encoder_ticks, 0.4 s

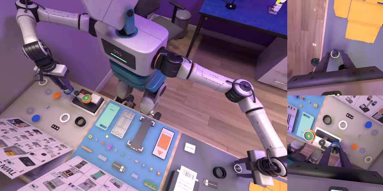R joints 117 48 -102 116 -70 89 38, 391 -191 171, 0 0 -100, 47 -88 0, 34. L joints 103 106 -105 59 -92 86 -107, 181 774 28, 0 0 -100, 88 48 0, 49. Torso joints 303. Base. Camera 495 387 826, -41 -27 -87, -58 81 2
3380,2592,884,3363,1247,3066,2479,34,3225,3249,852,2721,1000,3031,826,49,303,0,0,2048

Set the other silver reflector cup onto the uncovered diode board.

3372,2593,880,3367,1238,3059,2481,31,3222,3247,829,2716,1015,3010,823,49,303,0,0,2048
